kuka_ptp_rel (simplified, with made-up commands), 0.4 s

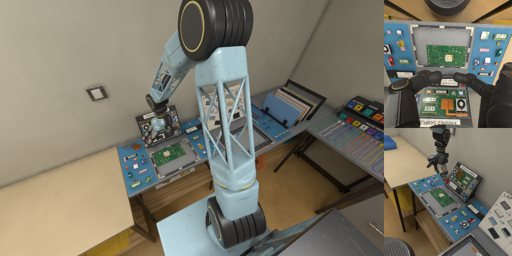R joints 9 25 18 119 -13 37 -74, 612 58 242, 1 0 -100, -3 100 0, 22, tips 0 -24 158, 30 123 159, 0 21 160, -30 123 159. Torso joints 563. Base. Camera 12 168 935, 62 -30 -72, -44 -90 0

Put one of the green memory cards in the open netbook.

PTP_REL {A1 -0.74, A2 -0.33, A3 4.58, A4 1.49, A5 -2.75, A6 -0.20, A7 -8.87}
GRIP(30.6)
SET_thumb({thumb_x 0.0, thumb_y -3.0, thumb_z 0.0})
SET_middle({middle_x 0.0, middle_y 3.0, middle_z 0.0})
